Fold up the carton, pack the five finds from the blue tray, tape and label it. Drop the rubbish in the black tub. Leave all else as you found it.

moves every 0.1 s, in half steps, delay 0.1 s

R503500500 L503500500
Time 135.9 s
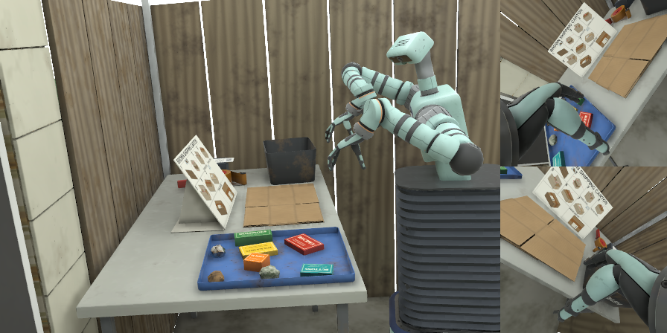C515 R582608752500600500403500523080t513490603i518589604m503590605e607550820 L571608647500600500597500477081t513510603i518411604m503411605e648597604

R503494500e506484498 L503494500e506484498
R504478502e520452493 L504478502e515456496
R506462500500500503500e529428491 L506462500500500503500e518432493
R506452500e532422489 L506452500e516424494
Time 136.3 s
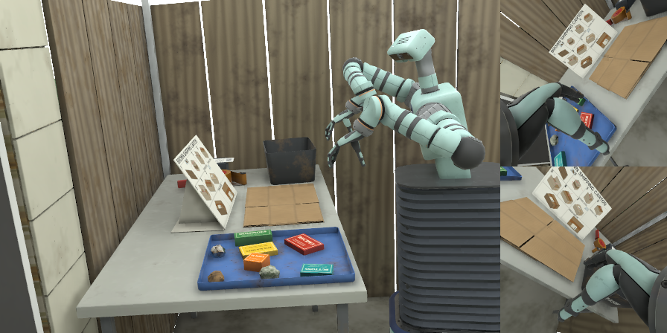C515 R582605752500600500403500523080t513490603i518589604m503590605e609545819 L571604647500600500597500477081t513510603i518411604m503411605e649592603

R504448502e531426490 L506448500e509426495
R501452502e528434493 L501452502e506432495
R500462503e520446493 L500462503e505442496
R501464502e519448492 L501462502e505446496
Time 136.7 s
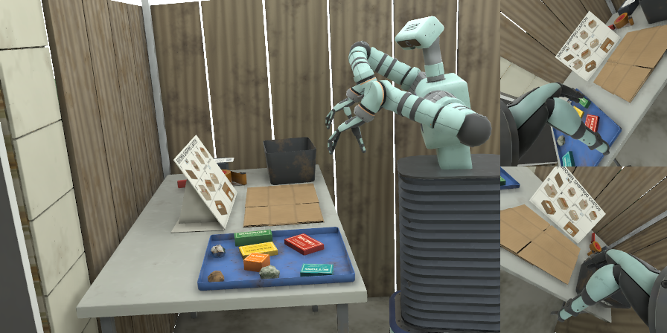C515 R583593752499600500403499523080t513490603i518589604m503590605e617526817 L571592647499600500597501477081t513510603i518411604m503411605e652573602

R501466502e518448490 L501464502500500500500e503446497
R501472502e515452490 L501472502e503450497
R501484502499500498500e509462489 L500482500500500500500e503460497
R500498503e505482493 L501496502
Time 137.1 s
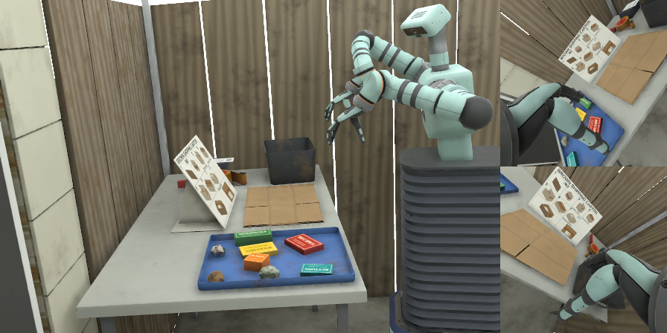C515 R582587752499600500403499523080t513490603i518589604m503590605e620517815 L571586647500600500597500477081t513510603i518411604m503411605e652564602

R500502503500500500500 L500502503500500500500
hold
hold
R503498500
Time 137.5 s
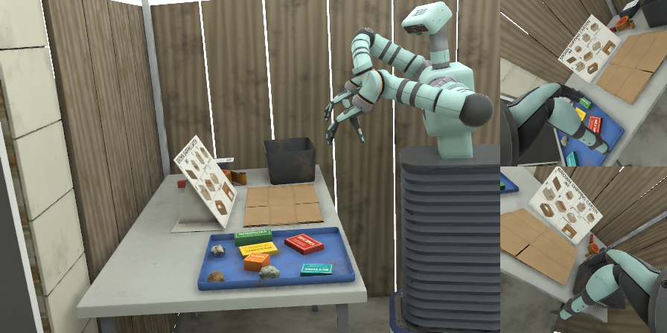C515 R582587752500600500403500523080t513490603i518589604m503590605e621515814 L571586647500600500597500477081t513510603i518411604m503411605e652562602

B503502496
B511510482
B522520466
B530526456
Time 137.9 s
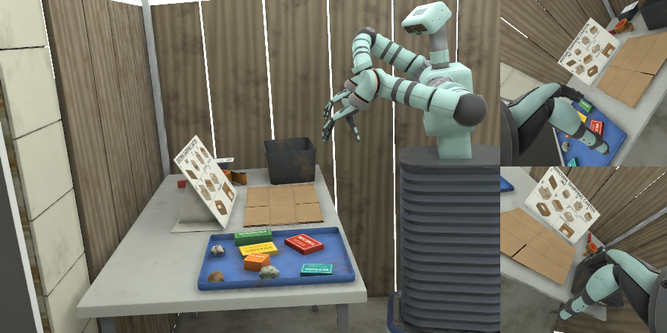C515 R581586754499600500404499527080t513490603i518589604m503590605e620515814 L565585650499600500596501473081t513510603i518411604m503411605e647562601

B530526456
L497502500 B522519467
B510508485
hold
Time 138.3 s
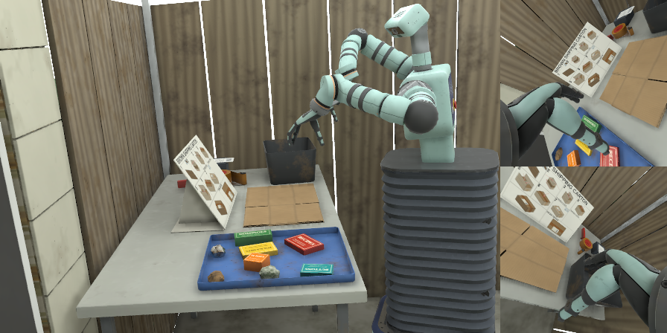C515 R566588758501600500407501537080t513490603i518589604m503590605e616515814 L540588656501600500593499462081t513510603i518411604m503411605e617562599

hold
hold
hold
hold
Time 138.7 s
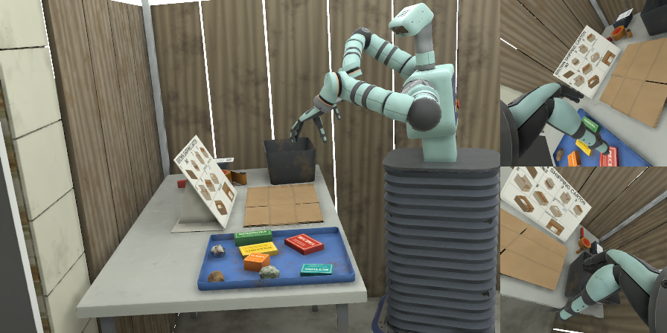C515 R569587759500600500407500537080t513490603i518589604m503590605e616515815 L543586657500600500593500462081t513510603i518411604m503411605e616562599

hold
hold
hold
hold
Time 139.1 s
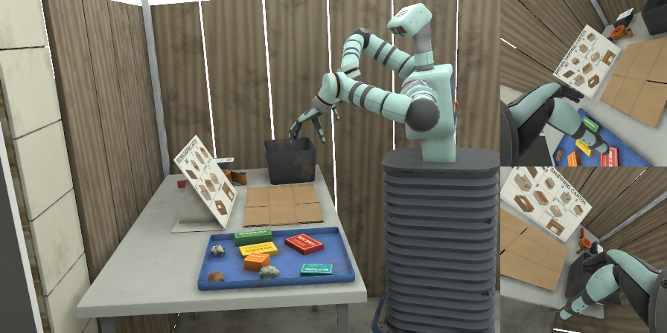C515 R569587759500600500407500537080t513490603i518589604m503590605e616515814 L542586657500600500593500462081t513510603i518411604m503411605e616562599

L483522517503512503500
L466542537505526509500t500492502i500505501m500503500
L453556553506536513500t500498501i500502501m500502500
L442566564507540518500t500489503i500507502m500505501
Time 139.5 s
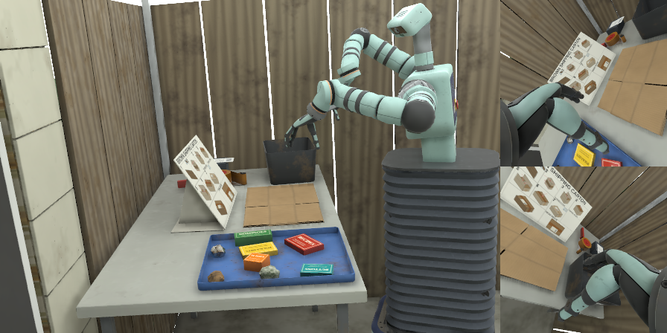C515 R569587759500600500407500537080t513490603i518589604m503590605e616515814 L537592662496600503587505451081t513507604i518414605m503412605e613563600

Re500500500 L435570572507544520500t500503499i500498500m499500500e434508524
Re500500500 L434570574505544522500t500503499m500499500e428538532
L432570575502542524500e427582540
L432568581501540526500e430616556
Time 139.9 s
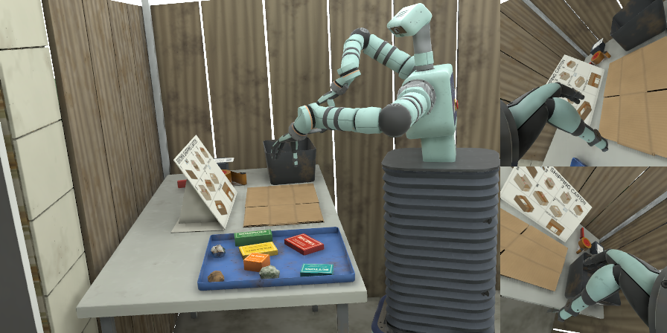C515 R569587759500600500407500537080t513490603i518589604m503590605e616515814 L522608678485598509565517426081t513507604i518413605m503413605e599565606

L433566585498538525500
L434566586494536524500
L435566591491534523500
L436562592488530523500
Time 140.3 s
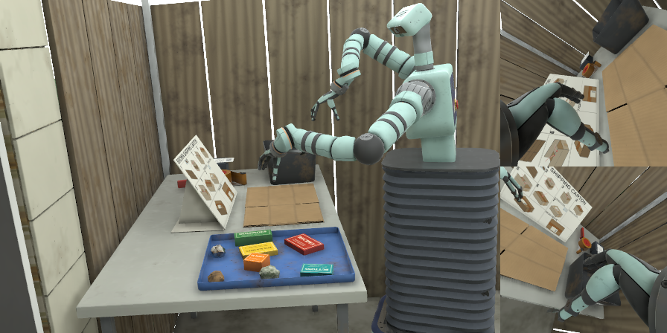C515 R569587759500600500407500537080t513490603i518589604m503590605e616515814 L506623696472595512538523410081t513509604i518413605m503412605e583588621

L436560592484528521500
L436560592483526520500
L438558594481522518500
L441556594479520515500
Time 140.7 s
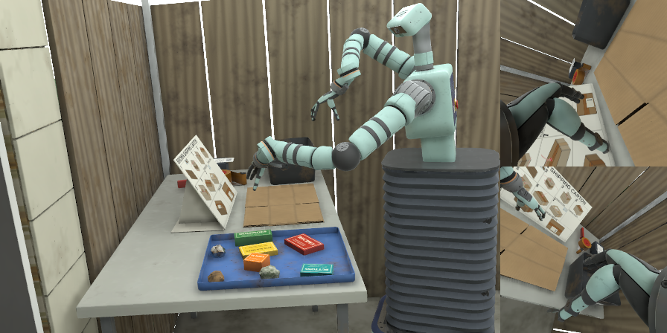C515 R569587759500600500407500537080t513490603i518589604m503590605e616514814 L491636716461592509515516402081t513509604i518413605m503412605e570599645

L447550586479516515500
L458540572482512513500
L478520542490506506500
L496504514
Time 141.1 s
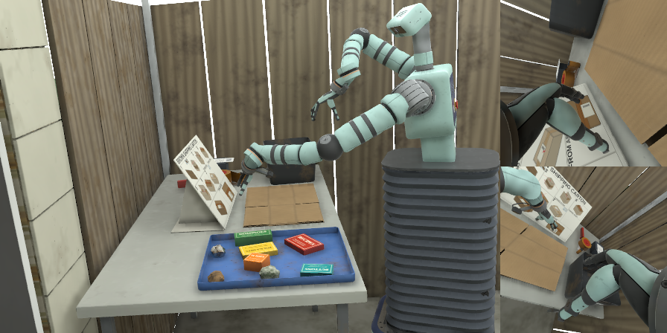C515 R569587759500600500407500537080t513490603i518589604m503590605e616514814 L480646733454589502502504400081t513509604i518413605m503412605e562597673

hold
L503502500498500501500
L503502500
L502506499
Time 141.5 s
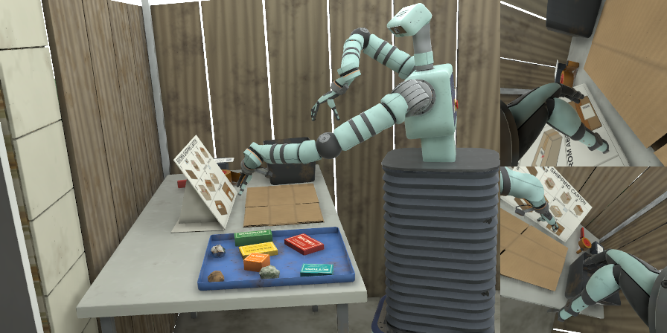C515 R569587759500600500407500537080t513490603i518589604m503590605e616514814 L479646734453588501502503400081t513509604i518413605m503412605e561596676

L502536493
L504564492
L506558495
L509536498
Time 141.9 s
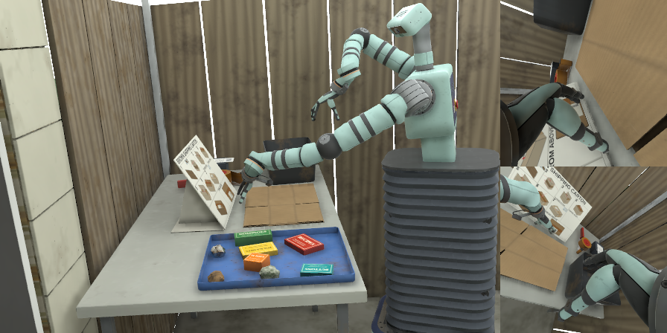C515 R569587759500600500407500537080t513490603i518589604m503590605e616514814 L480656733453588501502503400081t513509604i518413605m503412605e562598680

L517516499
L526504497
L538498492
L549498490
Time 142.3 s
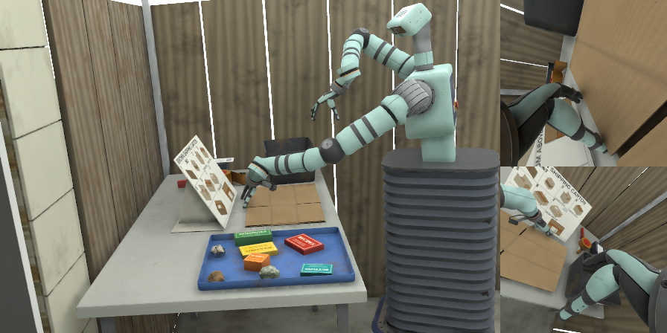C515 R569587759500600500407500537080t513490603i518589604m503590605e616514814 L484659732453588501503502400081t512509604i518413605m503412605e564601678

L556500489
L561500488
L562500487500500500500
L562500487
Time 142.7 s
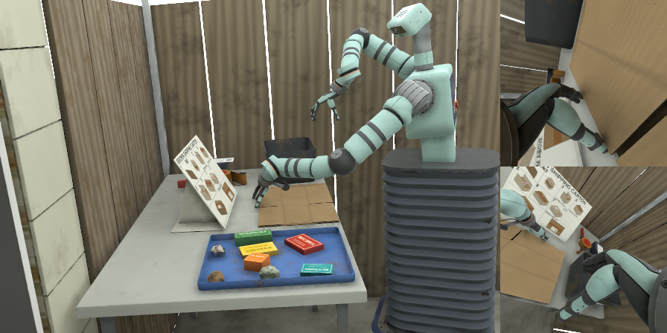C515 R569587759500600500407500537080t513490603i518589604m503590605e616514814 L496659729453588500503502400081t512509604i518413605m503412605e570608662

L561500488
L561500488
L561502488
L558502488
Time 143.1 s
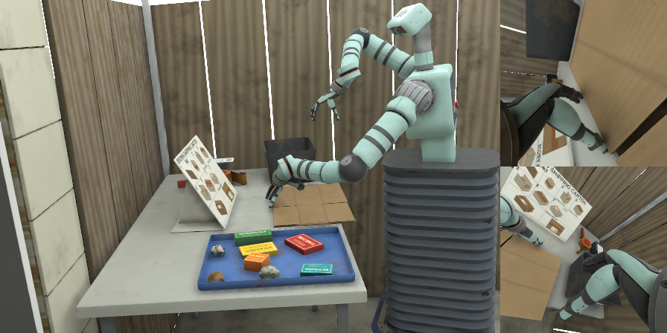C515 R569587759500600500407500537080t513490603i518589604m503590605e616515814 L509659727453588500503502400081t512509604i518413605m503412605e577611651

L543500492
L525498495500502500500
L503490497
L490476501
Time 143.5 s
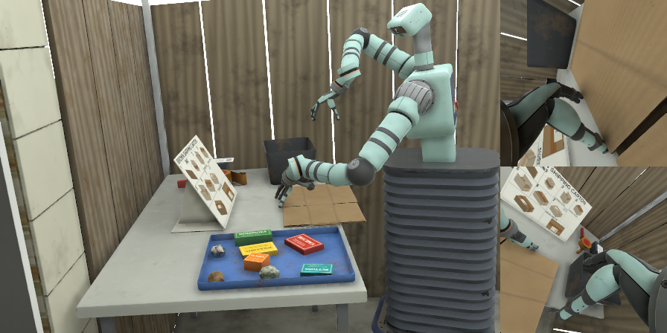C515 R569587759500600500407500537080t513490603i518589604m503590605e616515814 L517658725453588501502502400081t512509604i518413605m503412605e581613645

L490448501
L494428500
L500450500
hold
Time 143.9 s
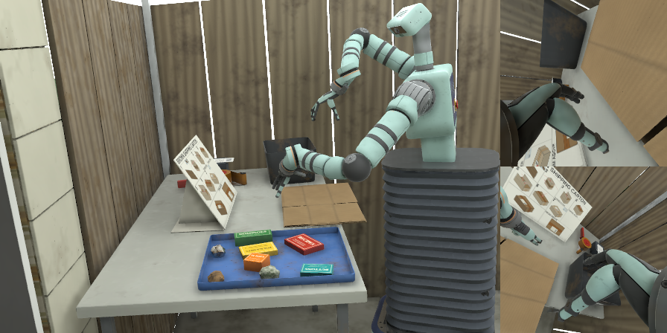C515 R569587759500600500407500537080t513490603i518589604m503590605e616514814 L515647725453588501502502400081t513509604i518413605m503412605e578608643

hold
hold
hold
R506504498496500498500
R512510490491502495500
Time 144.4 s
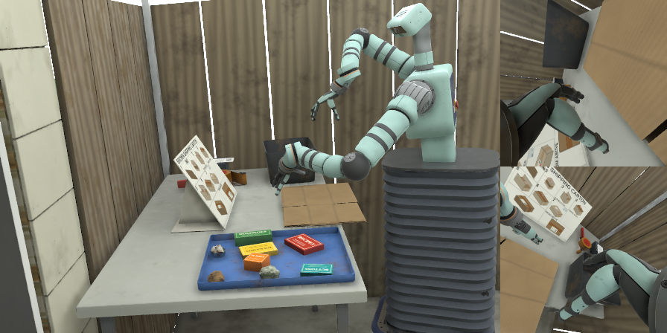C515 R569587759500600499407500537080t513490603i518589604m503590605e616515815 L515646725453588501502502400081t513509604i518413605m503412605e577607643

R520520480480504488500e497510505
R530528467469508482500e495516509
R541530455460512474500e491526518
R549530443448518466500e491534523
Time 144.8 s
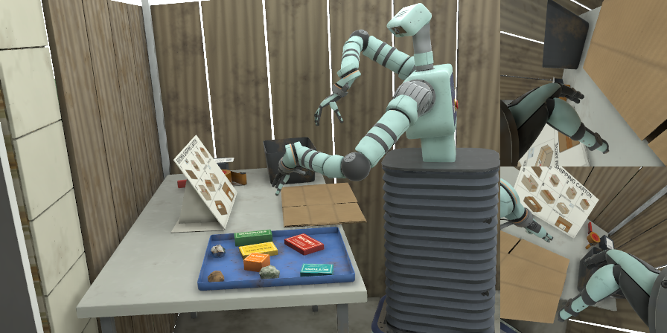C515 R573591754508599485409514540080t513490603i518589604m503590605e615517816 L515646725453588501502502400081t513509604i518413605m503412605e577607643

R558522433437526459500e492540528
R565510422429532450500e492548530
R563490416422542441500e494554536
R553468414415552433500e495562538
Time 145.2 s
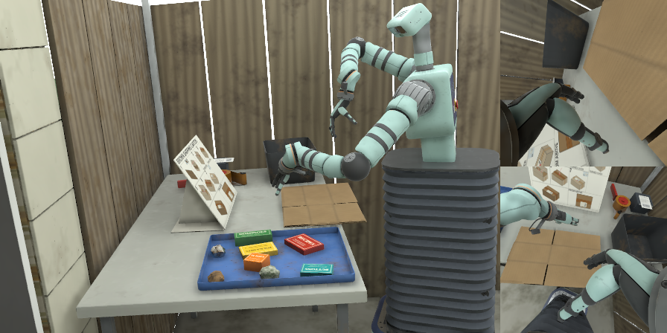C515 R586595737528575440428558539080t513490603i518589604m503590605e613525821 L515646725453588501502502400081t513509604i518413605m503412605e577607643

R540446420412560423500e498568541
R517426433410568411500e502570540
R487414456410576398500e506580542
R453412482408580390500e509584539
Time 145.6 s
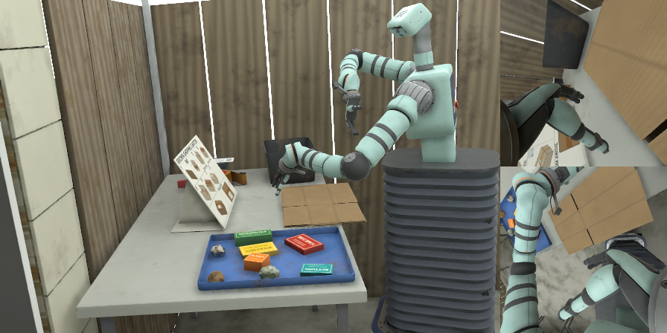C515 R593581718513506401488599504080t513490603i518589604m503590605e613538828 L515646725453588501502502400081t513509604i518413605m503412605e577607643

R421420509407584382500
R395436533406584378500
R384464558407582380500e507596512
R384498579405580381500e508588506
